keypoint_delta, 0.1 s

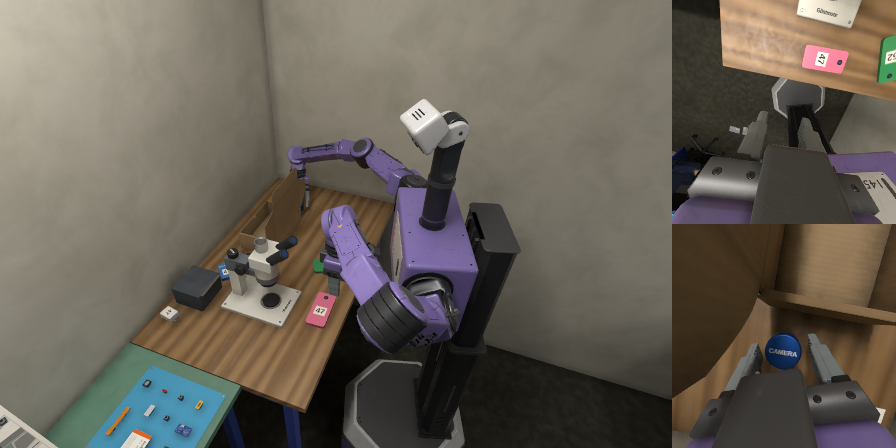R -147 1037 1405, 0 94 -35, -100 0 -1, 66. L 19 797 721, -1 100 0, 34 0 94, 45. Base. Camera 1084, 1 63 77, 100 -2 0

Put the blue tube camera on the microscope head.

R500507497500500501500500501 L500500500 B500500500
